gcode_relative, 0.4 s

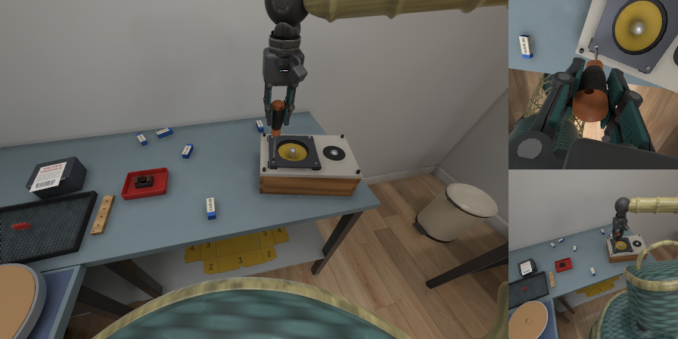R 597 -28 293, -1 1 -100, 11 -99 -1, 30. Base. Head 3 46. Camera 131 5 568, 69 4 -72, 6 -100 0

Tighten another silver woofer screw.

G91 G1 X-0.4 Y-1.7 Z0.0 A0.5 B0.1 C45.5 S0.1
